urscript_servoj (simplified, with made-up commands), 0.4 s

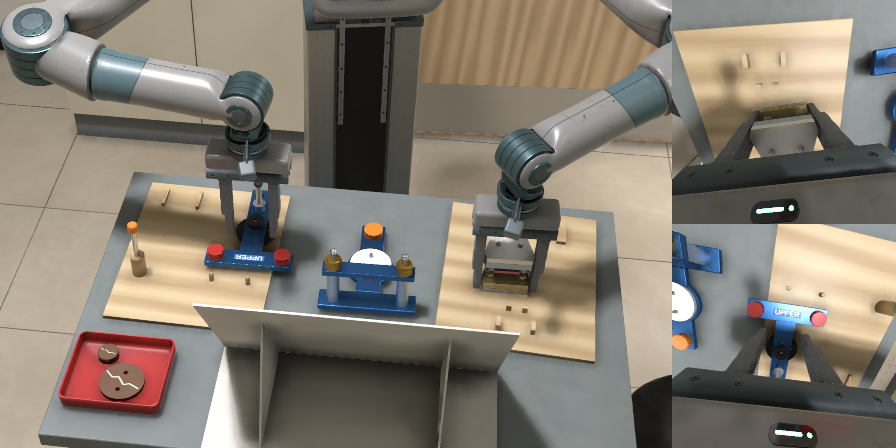R joints 77 52 -89 124 -102 87 -97, 488 -244 62, 0 0 -100, -18 -98 0, 60. L joints 82 34 -99 99 -99 78 -123, 604 160 23, 0 0 -100, -17 -99 0, 80. Torso joints 749. Base. Camera 1819 -236 1342, -72 7 -69, 8 100 1
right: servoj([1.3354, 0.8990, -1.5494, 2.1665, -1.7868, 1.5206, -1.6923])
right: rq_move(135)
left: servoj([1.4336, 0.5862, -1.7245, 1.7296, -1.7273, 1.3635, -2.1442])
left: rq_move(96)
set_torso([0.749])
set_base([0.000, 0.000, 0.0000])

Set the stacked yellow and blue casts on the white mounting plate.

right: servoj([1.3352, 0.9000, -1.5495, 2.1670, -1.7871, 1.5199, -1.6929])
left: servoj([1.4846, 0.5109, -1.6911, 1.7562, -1.6796, 1.4261, -2.0550])
left: rq_move(116)
set_base([0.000, 0.000, 0.0002])
